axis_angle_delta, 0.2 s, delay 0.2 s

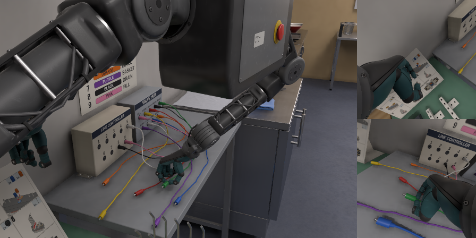R 262 -155 16, -3 30 -95, 100 7 0, 0, tips 17 37 106, 19 54 107, 7 44 68, -10 40 60. L 334 258 266, -21 0 -98, -98 1 21, 8, tips 17 -30 107, 18 -64 108, 6 -44 74, -10 -40 66. Base. Camera -306 647 672, 50 -77 -39, -84 -55 0

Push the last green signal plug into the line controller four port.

right position: 0.0 0.0 0.2; rotation: 0.89 0.43 0.14 0.1; thumb: 0.1 0.7 -0.4; index: 0.1 -0.7 -0.3; middle: 0.0 0.1 -0.4; ring: 0.0 0.1 -0.4
left position: 0.0 0.0 0.0; gripper: 0.9; thumb: 0.0 0.1 0.0; index: 0.0 0.0 0.0; middle: 0.0 0.0 0.0; ring: 0.0 0.0 0.0
